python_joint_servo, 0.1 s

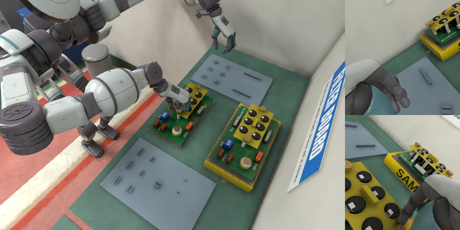R joints 144 29 -105 114 63 -62 73, 725 74 894, 3 1 -100, 93 37 3, 16, tips 20 33 153, 27 82 155, 9 56 87. L joints 148 81 -99 108 79 -67 30, 726 486 975, 1 -1 -100, -100 0 -1, 29, tips 22 -33 153, 34 -82 155, 9 -83 154. Torso joints 269. Base. Camera 1031 -477 1721, -31 50 -81, 84 54 2
right.servo_j([2.511, 0.507, -1.836, 1.987, 1.101, -1.088, 1.281])
right.gripper.move(0.016)
right.move_thumb(0.020, 0.033, 0.153)
right.move_index(0.027, 0.082, 0.155)
right.move_middle(0.009, 0.056, 0.087)
left.servo_j([2.588, 1.411, -1.734, 1.887, 1.384, -1.167, 0.523])
left.gripper.move(0.029)
left.move_thumb(0.022, -0.033, 0.153)
left.move_index(0.034, -0.082, 0.155)
left.move_middle(0.009, -0.083, 0.154)
torso.move(0.269)
base.move(0.000, 0.000, 0.000)

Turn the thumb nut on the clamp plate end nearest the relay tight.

right.gripper.move(0.006)
right.move_thumb(0.004, 0.041, 0.153)
right.move_index(0.040, 0.075, 0.155)
left.move_middle(0.009, -0.082, 0.154)
